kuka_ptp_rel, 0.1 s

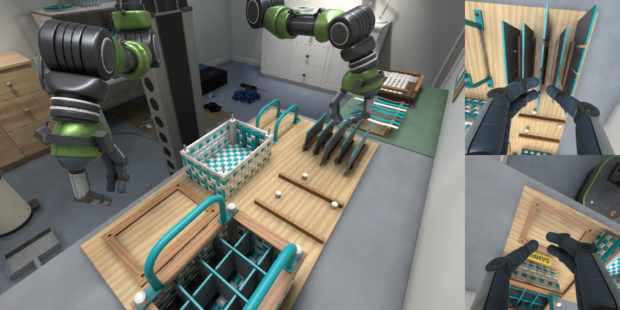R joints 43 3 107 -12 -72 -163, 402 -550 963, 0 0 -100, -49 87 0, 12, tips 0 -15 145, 12 14 147, -12 14 147. L joints -22 28 68 -14 -63 -155, 646 14 932, -9 -1 -100, 100 0 -9, 11, tips 0 15 145, 12 -14 146, -12 -14 146. Torso joints 736. Base. Camera 758 -616 1273, -50 59 -64, 77 63 -3

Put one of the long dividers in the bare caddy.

R: GRIP(12.1)
L: PTP_REL {A1 -0.24, A2 -0.26, A3 -0.85, A4 -0.28, A5 1.03, A6 0.56}
L: GRIP(11.6)
